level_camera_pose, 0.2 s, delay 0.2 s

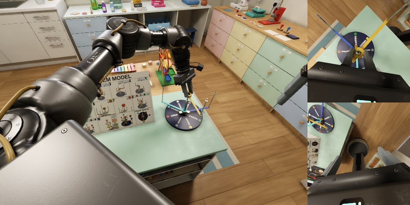R 327 212 167, 0 100 0, 81 0 -59, 110. L 183 499 513, 32 89 -32, -71 0 -70, 30. Base. Head 36 48. Camera 683, 0 74 67, 100 0 0
R582553292500600500581500441110 L546625378532589468429500430030 B500500500 E500500

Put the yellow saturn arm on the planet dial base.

L546633378532589468428500430021
